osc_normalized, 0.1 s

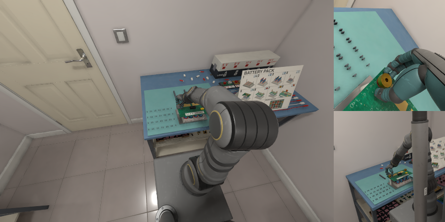R 451 -17 106, 0 -1 -100, 98 18 0, 31, tips 13 18 104, 18 62 105, 4 62 106. Base. Camera 13 145 651, 60 -11 -79, -18 -98 0

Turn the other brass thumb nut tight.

[0.000, 0.000, 0.000, -0.002, 0.002, 0.289, 0.23, 0.000, 0.000, 0.000, 0.000, 0.000, 0.000, 0.000, 0.000, 0.000, 0.000, 0.000, 0.000]
